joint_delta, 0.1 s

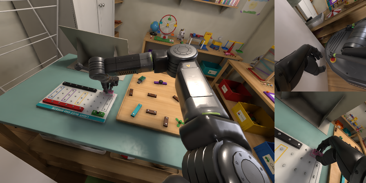R joints 115 48 -114 99 62 -88 112, 571 -327 807, 0 0 -100, 53 -84 0, 15, tips 15 31 124, 24 60 125, 6 61 125, -10 43 56, -22 42 51. L joints -54 23 1 95 128 -27 -128, 23 255 439, 5 -17 -99, -84 53 -13, 31, tips 15 -23 124, 21 -70 126, 4 -70 125, -12 -71 122, -28 -73 109. Torso joints 162. Base. Head -45 34. Camera 151 -63 1247, 47 -59 -66, -69 -71 14

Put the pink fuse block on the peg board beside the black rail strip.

R500502501502499500500486t502521493i498489496m500491496r500500500l500500500 L500500500500500500500499t500500500i500500500m500500500l500499500 B500500500
